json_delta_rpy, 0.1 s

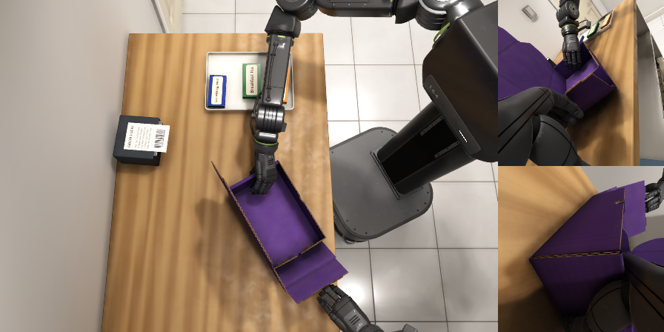R 551 -97 17, 56 3 -83, -2 100 2, 24, tips 12 21 105, 18 57 105, 3 58 105, -11 58 102, -23 60 92. L 504 268 85, 3 -15 -99, -21 97 -16, 68, tips 13 1 105, 17 -79 105, 3 -80 105, -10 -80 102, -23 -80 90. Base. Camera 666 109 1056, -11 -24 -96, -90 43 0

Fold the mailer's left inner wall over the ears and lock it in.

{"right": {"grip": 0.29}, "left": {"position": {"x": 1.0, "y": -16.5, "z": 3.6}, "rotation": {"roll": -2.2, "pitch": -0.4, "yaw": 0.0}, "grip": 0.85}}
